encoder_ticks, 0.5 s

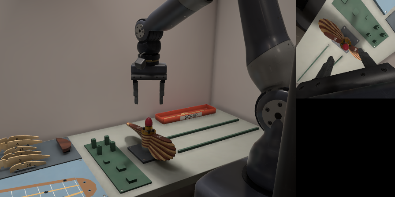R joints -13 30 89 0 61 44, 483 103 193, 0 1 -100, 50 86 1, 70. Torso joints 519. Base. Camera -277 539 476, 83 -47 -30, -50 -87 0
1895,2385,3065,2052,2739,2544,70,519,0,0,2048

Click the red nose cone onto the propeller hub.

1894,2360,3044,2052,2786,2544,70,519,0,0,2048
